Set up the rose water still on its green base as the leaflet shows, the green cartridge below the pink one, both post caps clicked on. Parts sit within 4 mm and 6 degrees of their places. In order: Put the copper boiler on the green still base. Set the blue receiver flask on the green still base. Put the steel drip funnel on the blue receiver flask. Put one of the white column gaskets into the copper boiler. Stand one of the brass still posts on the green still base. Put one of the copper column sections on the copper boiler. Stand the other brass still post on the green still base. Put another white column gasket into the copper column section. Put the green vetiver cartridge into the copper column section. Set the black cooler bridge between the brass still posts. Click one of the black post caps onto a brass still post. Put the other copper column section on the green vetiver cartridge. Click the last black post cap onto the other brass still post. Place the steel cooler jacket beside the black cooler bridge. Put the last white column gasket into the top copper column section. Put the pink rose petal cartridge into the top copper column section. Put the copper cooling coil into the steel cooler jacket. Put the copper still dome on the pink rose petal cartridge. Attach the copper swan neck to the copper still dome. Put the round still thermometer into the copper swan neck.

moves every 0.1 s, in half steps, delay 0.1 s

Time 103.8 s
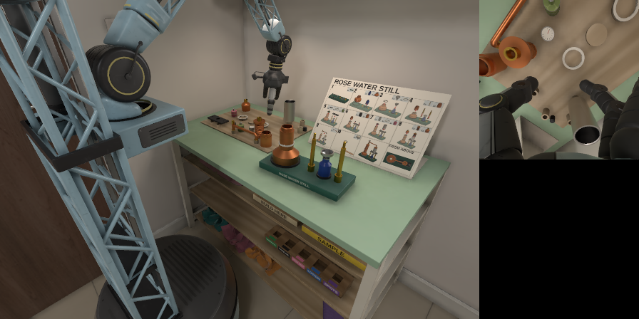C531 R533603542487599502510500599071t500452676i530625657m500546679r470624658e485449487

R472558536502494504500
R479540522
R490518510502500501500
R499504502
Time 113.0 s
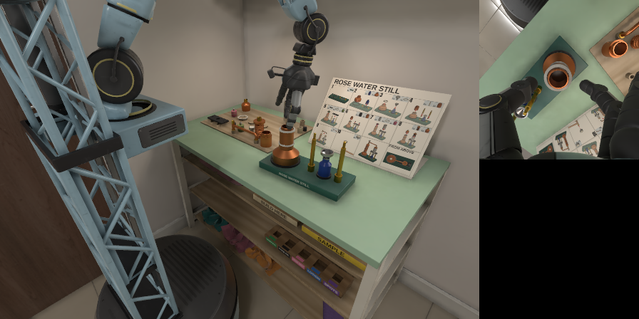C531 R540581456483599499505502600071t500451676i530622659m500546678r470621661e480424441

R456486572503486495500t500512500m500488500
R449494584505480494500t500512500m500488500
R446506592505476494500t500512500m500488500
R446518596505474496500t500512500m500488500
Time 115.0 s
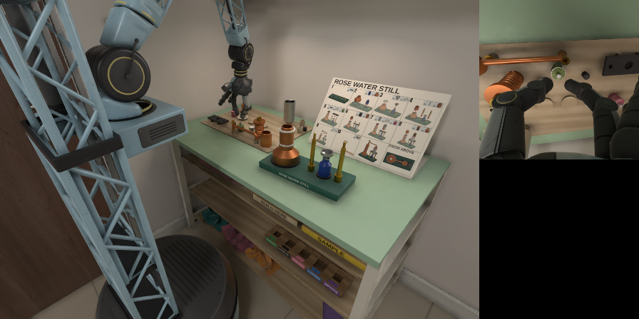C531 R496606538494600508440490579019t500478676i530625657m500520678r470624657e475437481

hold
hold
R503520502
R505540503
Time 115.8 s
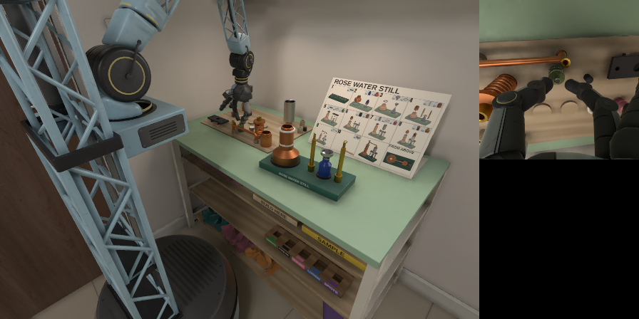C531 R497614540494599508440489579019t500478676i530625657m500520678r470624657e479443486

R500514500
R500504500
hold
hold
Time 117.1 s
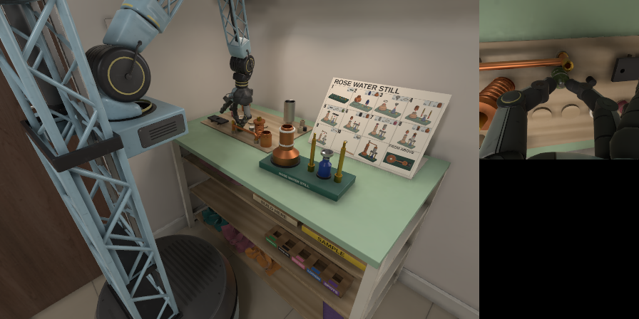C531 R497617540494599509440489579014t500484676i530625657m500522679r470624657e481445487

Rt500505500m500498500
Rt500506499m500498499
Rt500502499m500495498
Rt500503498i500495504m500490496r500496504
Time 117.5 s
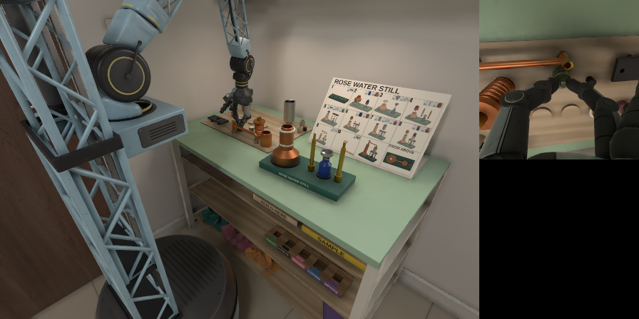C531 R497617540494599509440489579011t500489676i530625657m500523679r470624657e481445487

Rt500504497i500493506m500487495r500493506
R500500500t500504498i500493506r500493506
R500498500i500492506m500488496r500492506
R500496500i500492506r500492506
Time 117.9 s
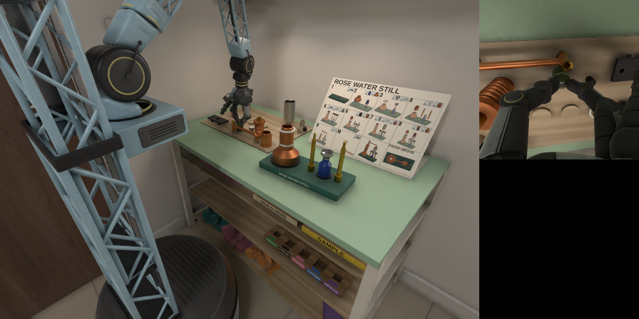C531 R497617540493599509440489579010t500488675i530618662m500522678r470618663e481445487

R498492499i500492506r500492506
R500488500i500492505r500492505
R500482500i500492505r500492505e485488497
R500478500i500492505r500493504e484484496
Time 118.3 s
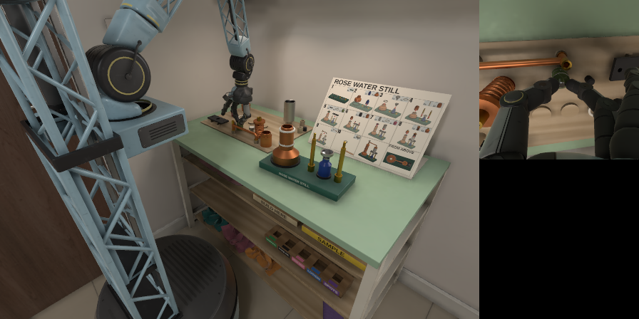C531 R497615540493599509440489579010t500488675i530608669m500522678r470608670e480444486

R498472499i500492505r500492504e485482490
R501472498
R501480498r500494503
R500492500r500494503
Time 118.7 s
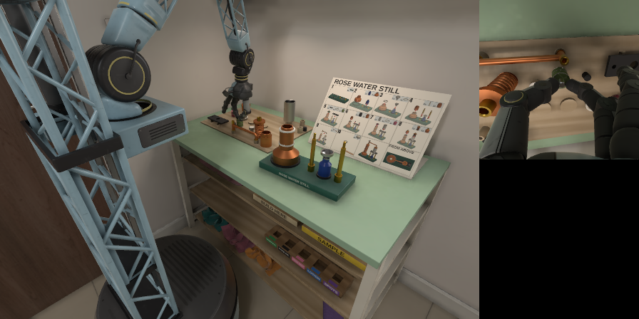C531 R497610540494599509440489579010t500488675i530600675m500522678r470600674e477440484

hold
hold
hold
R510478485
R523456472500502500500
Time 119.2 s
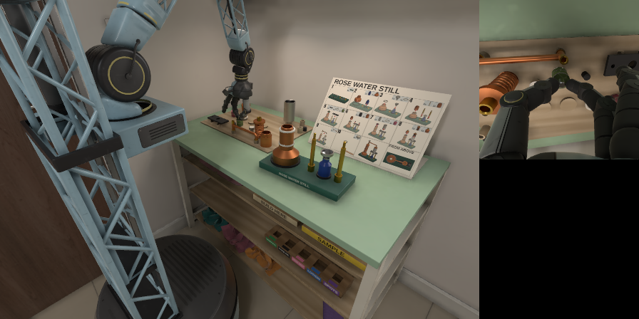C531 R497610540493599509440489579010t500488675i530599675m500522678r470595676e477440484

R532434452500506500500
R534428438497508500500
R536428425497510500500
R539430415497510500500
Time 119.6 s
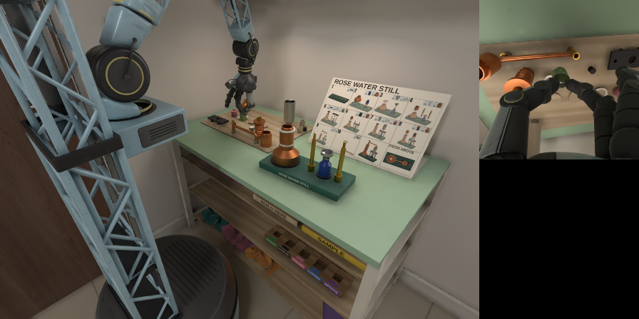C531 R502598531494599509442489581010t500488675i530599675m500522678r470595676e474432473

R545438407497512500500
R547446403497514500500
R549454400497514500500
R551458399497512500500
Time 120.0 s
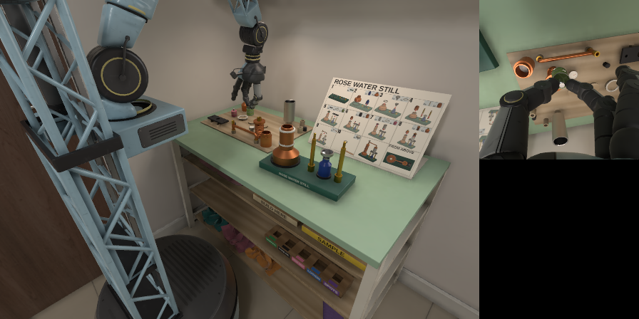C531 R511586513495600508449490586010t500488675i530599675m500522678r470595676e470423457

R551460399497512500500
R551462399497514500500
R551464399497514500500
R552466397497514500500
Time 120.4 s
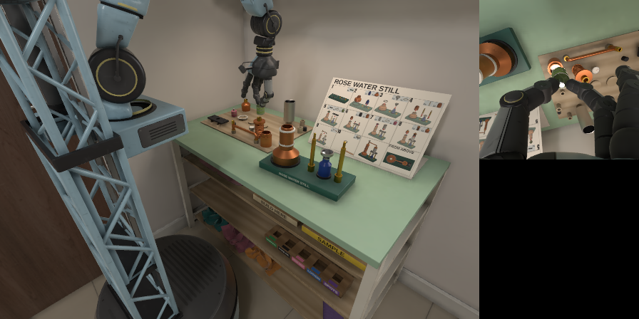C531 R521577493495600508457491590010t500488675i530599675m500522678r470595676e467418444

R552470397497512500500
R552476397497512500500
R551484401496512499500
R548494409496512499500
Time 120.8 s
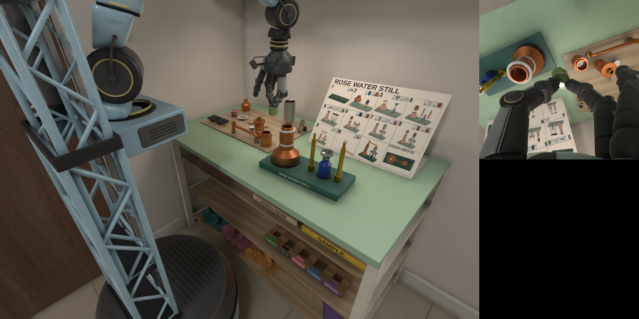C531 R531571472496600507465492593010t500488675i530599675m500522678r470595676e465415435

R539502425497508500500m500493498
R530508441t500503499m500496499e516508492
R517506466t500497502i500525482m500505503r500530481
Rt500500502m500502503
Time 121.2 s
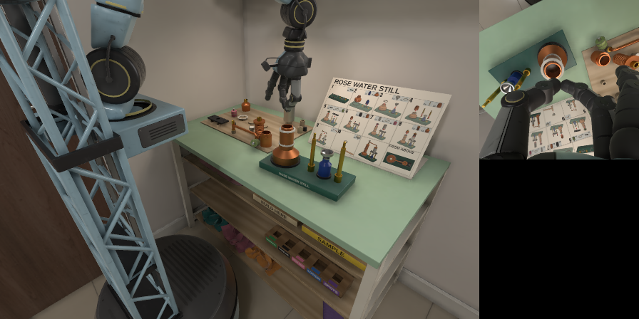C531 R540571455496600506471493595000t500491674i530599675m500512675r470595676e468416431

Ri500522484m500500503
Rm500497501
Rm500495500
Rm500494499
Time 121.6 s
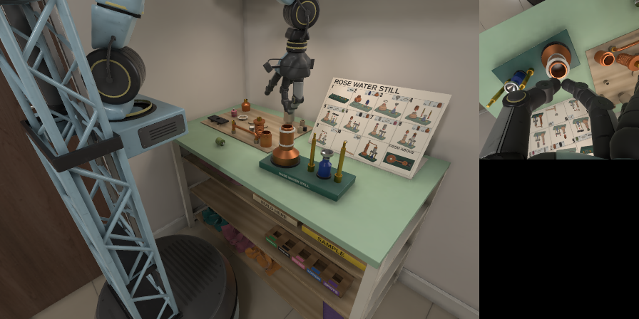C531 R540571454496600506471493595000t500491676i530625657m500513679r470623658e468417431

Rm500497499
Rt500504499i500499501m500494498r500499501
Rt500507497i500495504m500490496r500493506
Rt500507497i500491507m500489495
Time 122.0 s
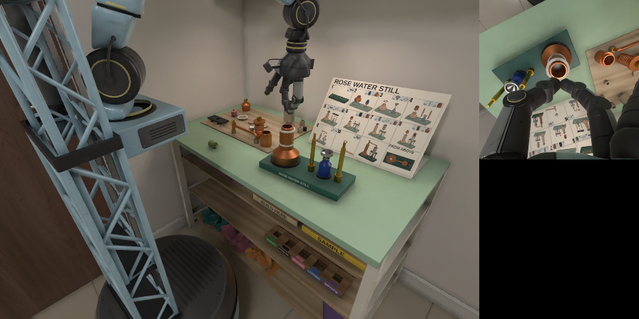C531 R540571454496600506471493595000t500491676i530625657m500511678r470624657e468417431

Ri500492507m500489495r500492506
Ri500492506r500492506
Ri500492506r500492506
Ri500492506r500492505
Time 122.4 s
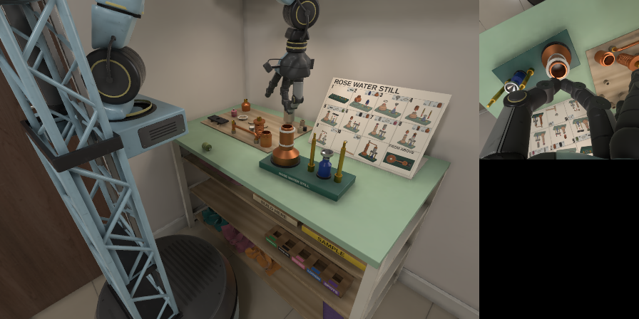C531 R540571454496600506471493595000t500492676i530617664m500510678r470615665e468417431

Ri500497502r500492505
Rr500492505
Rr500492505
Ri500499501r500492504
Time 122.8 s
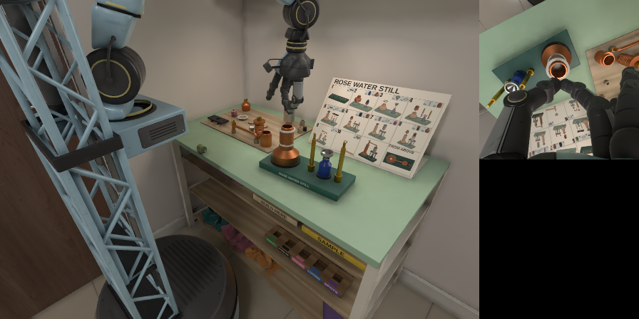C531 R540571454496600506471493595000t500492676i530608671m500510678r470606671e468417431

Ri500497501
Ri500498501
Ri500498501r500496502
Ri500495502
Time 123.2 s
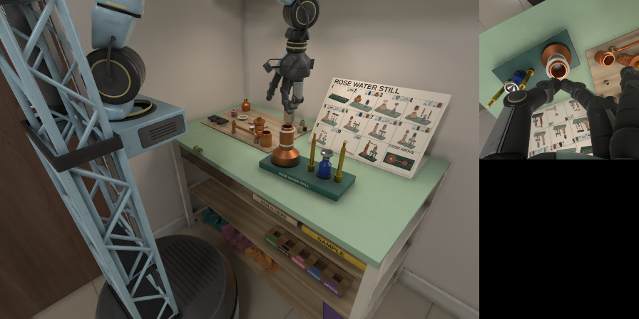C531 R540571454496600506471493595000t500492676i530605672m500510678r470598675e468417431

Ri500495502r500497501
Ri500496502
Ri500495502
Ri500494503
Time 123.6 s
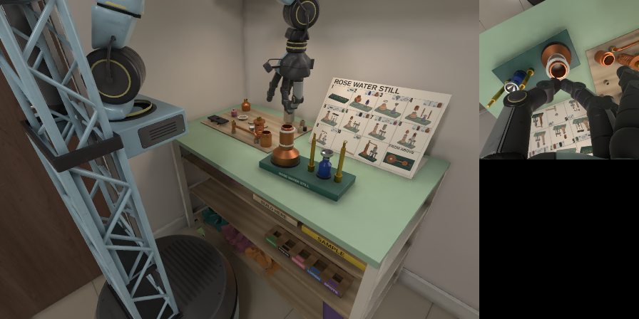C531 R540571454496600506471493595000t500492676i530600674m500510678r470594676e468417431

Ri500495502
Ri500497501
hold
hold
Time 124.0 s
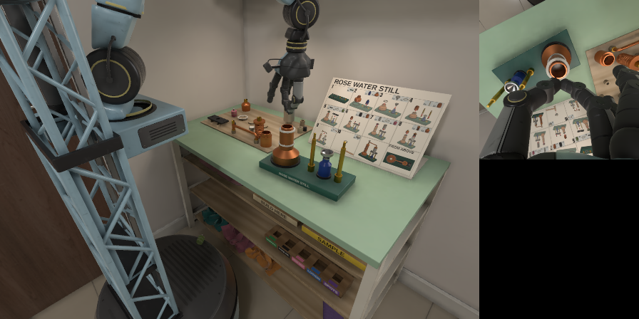C531 R540571454496600506471493595000t500492676i530594676m500510678r470594676e468417431

R482506504t500500498i500505498m500495497r500505498
R459516512499498502500t500484501i500518491m500512500r500518491
R432528523497494505500t500472500i500520489m500527500r500520489
R417534529495490511500i500520487m500530501r500520487
R405538533492488514500t500476500i500513490r500513490
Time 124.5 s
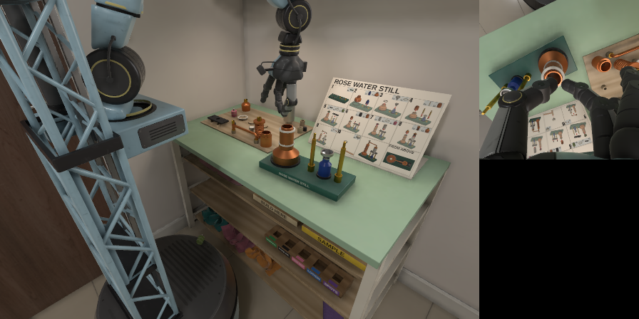C531 R533574456494600505470494595015t500481676i530609669m500519678r470609669e466416433

R399540534491486516500i500511491m500510500r500511491
R394542535491486516500
R394542535491486516500
R395542533491484516500
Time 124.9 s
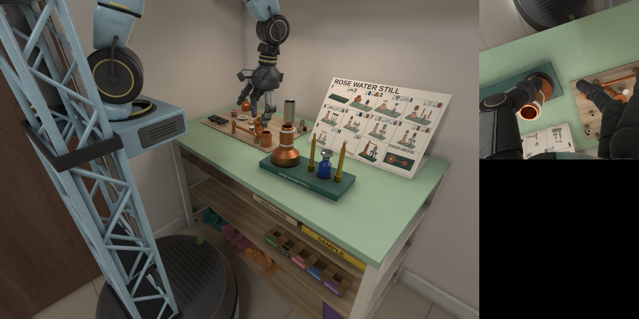C531 R513582463485599498462496592058t500459676i530623658m500540678r470623658e467417438

R395542533490484517500
R395542533490486517500
R395542533491486516500
R393542532490486515500
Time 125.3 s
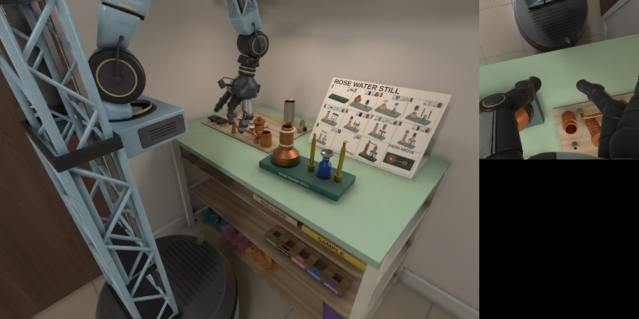C531 R492591469475596489452497588060t500457676i530624657m500540678r470624657e470420447

R395542530490486515500
R395542530490486515500
R395542530490486515500
R393542529490486515500
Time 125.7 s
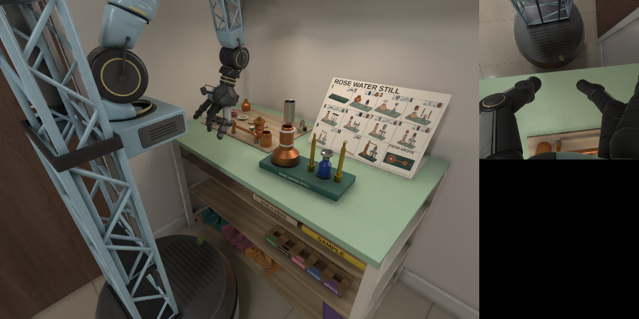C531 R470600476467592479444499583060t500457676i530624657m500540678r470624657e473426461

R395544530488486513500e508550595
R399540528488486513500e501552594
R405538526490488510500
R419532521494492508500
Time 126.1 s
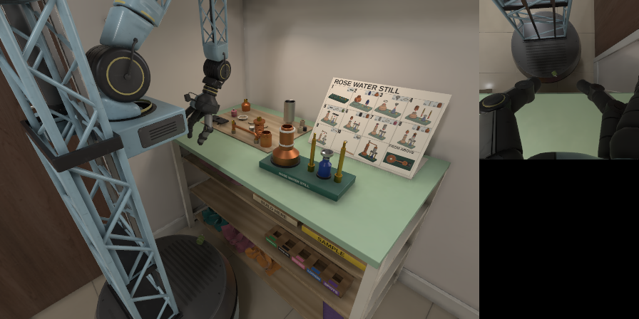C531 R449608481462586467436501577060t500457676i530624657m500541678r470624657e475436479

R434526517498496506500
R460516511
R484506506
hold
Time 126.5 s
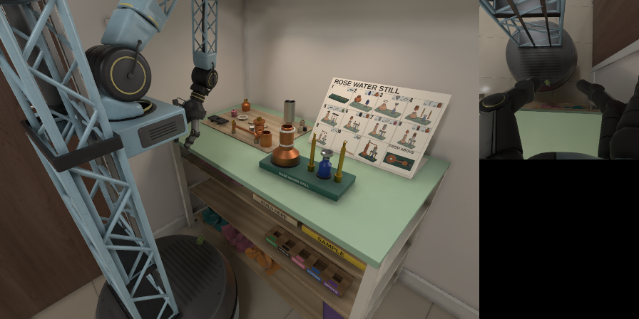C531 R435614485460584463432501574060t500457676i530624657m500541678r470624657e473443490

hold
R500500500500500500500
hold
hold
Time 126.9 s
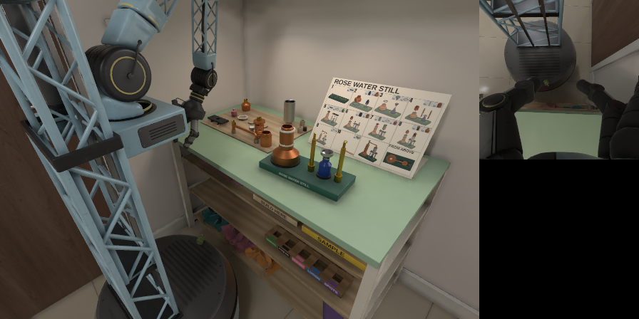C531 R434614485460584463433500574060t500457676i530624657m500541678r470624657e474443490

hold
R503500502 B498500500
R507500507 B496500500
R510500510 B493500500
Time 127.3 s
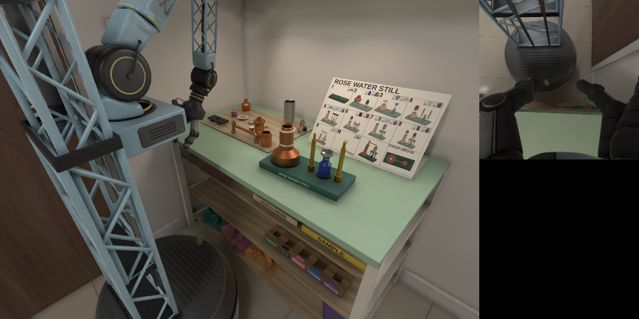C531 R434614485460584463433501574060t500457676i530624657m500541678r470624657e473443490

R515500513 B490500500
R516500516 B488500499
R519500518 B486500499
R521500522 B485500499
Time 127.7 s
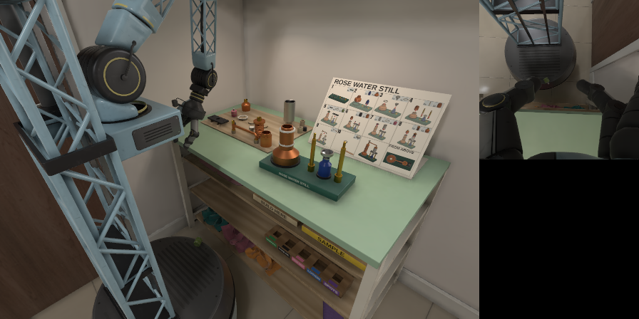C531 R434614485460584463433500574060t500457676i530624657m500541678r470624657e472443488

R521500522 B484500500
R521500522 B484500500
R521500522 B484500500
R519500521 B484500500
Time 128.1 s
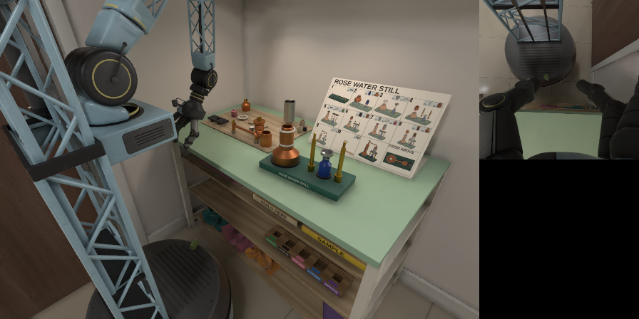C531 R435614485460584463433501574060t500457676i530624657m500541678r470624657e468444483

R518500520 B486500500
R516500516 B488500500
R514500515 B490500500
R510500510 B492500500
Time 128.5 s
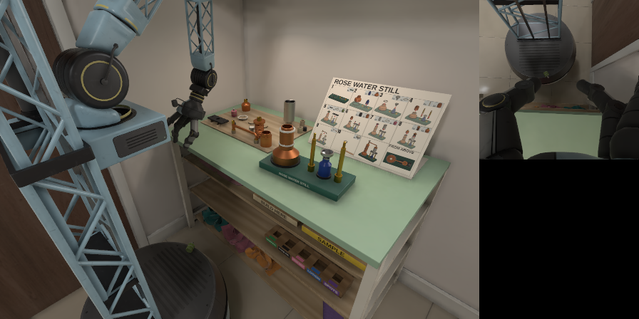C531 R434614485460584463433501574060t500457676i530624657m500541678r470624657e465445479

R504500505
hold
hold
hold
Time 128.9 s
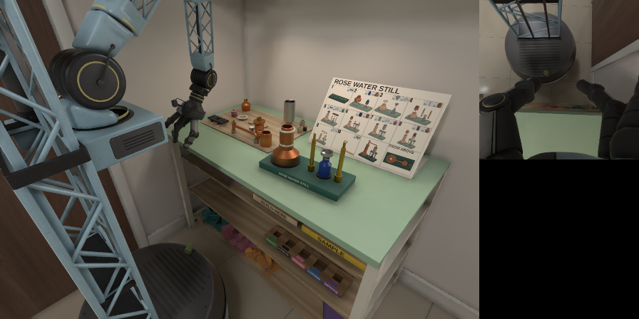C531 R434614485460584463433501574060t500457676i530624657m500541678r470624657e464445478

hold
R502500501
R503500502 B498500500
R505500506 B496500500
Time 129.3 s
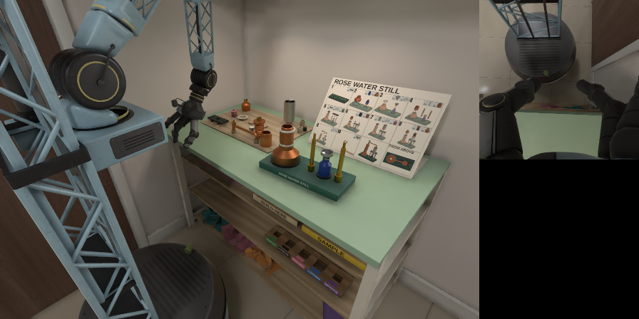C531 R434614485460584463433501574060t500457676i530624657m500541678r470624657e464445478

R507500507 B495500500
R510500510 B494500500
R512500511 B492500500
R512500514 B490500500
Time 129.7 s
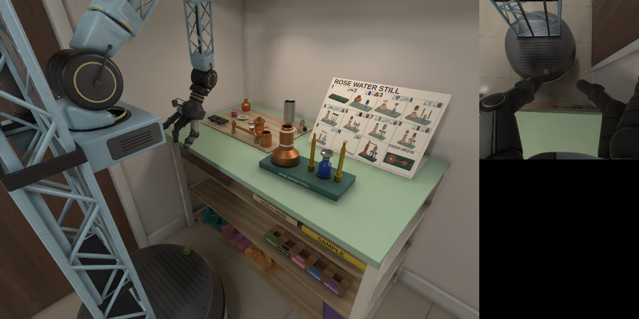C531 R435614485460584463433501574060t500457676i530624657m500541678r470624657e463445477

R514500515 B488500500
R518500520 B487500500
R520500520 B486500499
R521500522 B485500499
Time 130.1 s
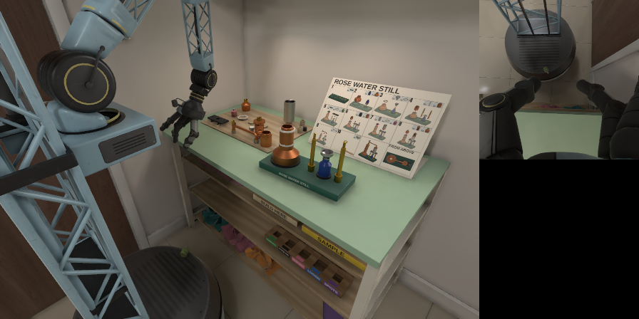C531 R434614485460584463433501574060t500457676i530624657m500541678r470624657e461446474

R523500524 B484500500
R523500523 B484500500
R524500525 B483500500
R524500525 B482500500
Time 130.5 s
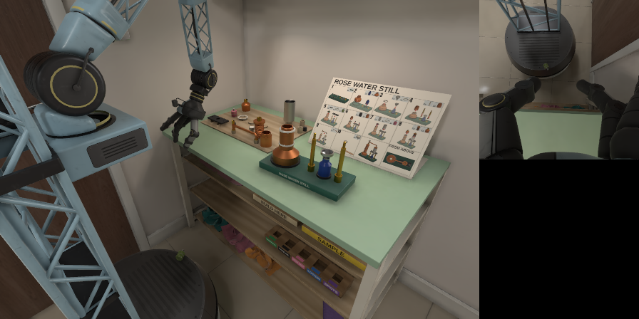C531 R435614485460584463433501574060t500457676i530624657m500541678r470624657e458448470

R523500526 B482500500
R523500526 B482500500
R525500527 B482500500
R524500525 B482500500
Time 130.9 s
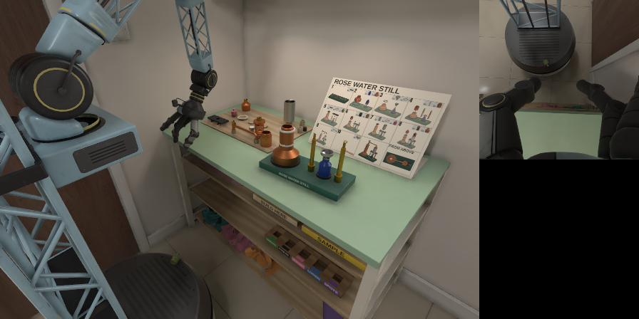C531 R435614485460584463433501574060t500457676i530624657m500541678r470624657e455450466

R523500524 B483500500
R524502525 B483500500
R523500523 B484500500
R519500521 B485500500
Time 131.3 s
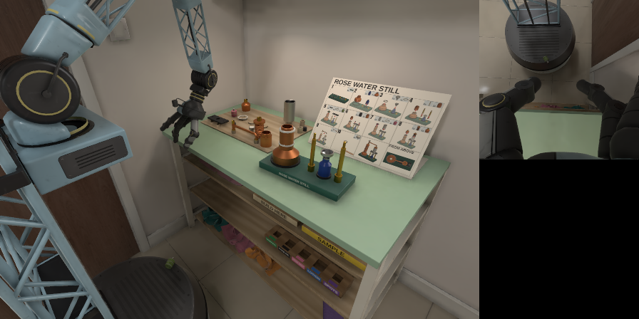C531 R435614485460584463433501574060t500457676i530624657m500541678r470624657e451452462

R518500520 B486500500
R519500518 B487500500
R516500516 B488500500
R514500515 B490500500
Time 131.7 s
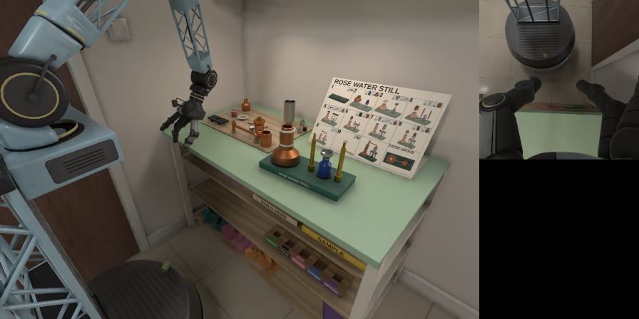C531 R434614485460584463433501574060t500457676i530624657m500541678r470624657e449454459

R512500514 B491500500
R510500510 B493500500
R507500507 B494500500
R505500506 B496500500
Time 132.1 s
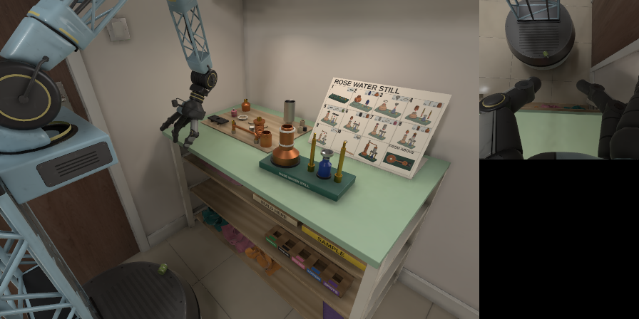C531 R434614485460584463433501574060t500457676i530624657m500541678r470624657e447455456

hold
hold
hold
R488506479495510494500t500504500m500496500
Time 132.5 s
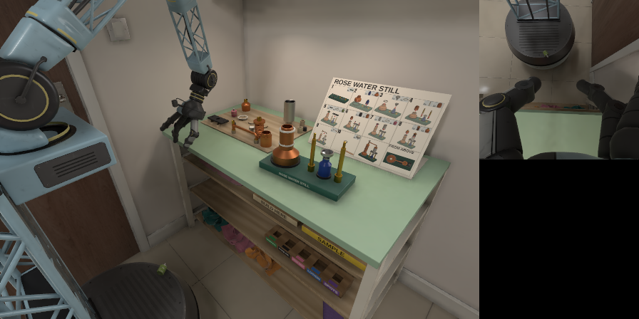C531 R434614485460584463433501574060t500457676i530624657m500541678r470624657e446455456

R477514457487520488500t500505500m500495500
R469518441482528484500t500502500m500498500
R469518441481528482500t500506499i500497502m500491498r500497502
R467516440481528482500t500501500i500500499m500499500r500501500
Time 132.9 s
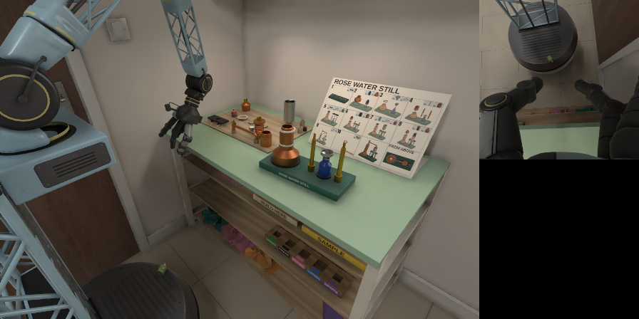C531 R430617476461584461445513582053t500460676i530624657m500537678r470624657e443454457

R467516440481528482500t500506499i500499501m500492499r500499501
R468518438481530482500t500501500i500503498m500502501r500502498
R469520441484528481500
R466522441484528481500t500499500
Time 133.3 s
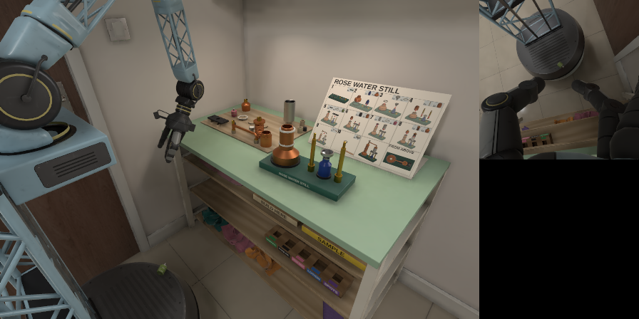C531 R424621464464583458466530589045t500464676i530625657m500532678r470623658e437453460

R469522441482528480500
R469526441481528482500
R471528445484528481500
R472534446484528481500
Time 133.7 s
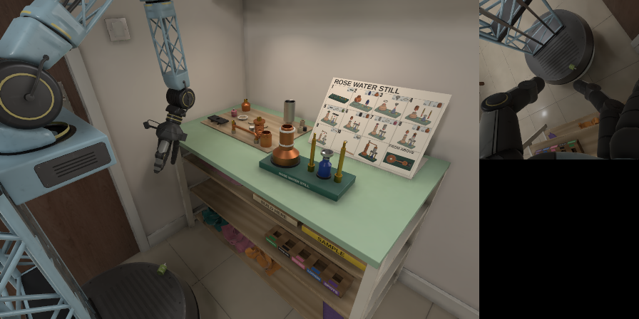C531 R417626452466583455489543589048t500463676i530625657m500535678r470624657e432454465

R471538447484526478500
R473544451484528478500e470540550
R475546455485528480500e472548549
R479550458485528480500e478554548
